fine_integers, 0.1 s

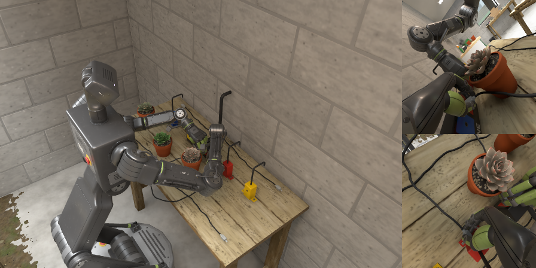R 497 -181 58, 15 -61 -78, -18 76 -63, 8, tips 16 35 124, 24 58 126, 6 59 126, -10 42 57, -22 42 51. L 496 -27 58, 13 -42 -90, 4 91 -42, 9, tips 15 -35 125, 24 -57 126, 6 -60 126, -10 -42 57, -22 -41 51. Base. Camera -263 -1043 1276, 45 61 -65, 81 -59 1
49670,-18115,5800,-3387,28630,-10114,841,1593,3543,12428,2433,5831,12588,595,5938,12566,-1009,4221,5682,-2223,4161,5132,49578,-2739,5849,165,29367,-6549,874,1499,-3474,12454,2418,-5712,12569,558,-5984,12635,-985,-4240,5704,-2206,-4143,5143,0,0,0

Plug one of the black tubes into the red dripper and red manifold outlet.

49472,-18098,5791,-3442,28681,-10119,2237,1493,2646,12422,2431,6704,12485,594,6706,12511,-1010,3976,6443,-2113,3904,5806,49557,-2789,5864,185,29394,-6566,2353,1496,-2621,12450,2424,-6727,12563,665,-6750,12524,-985,-4035,6326,-2097,-3946,5748,-11,0,-1
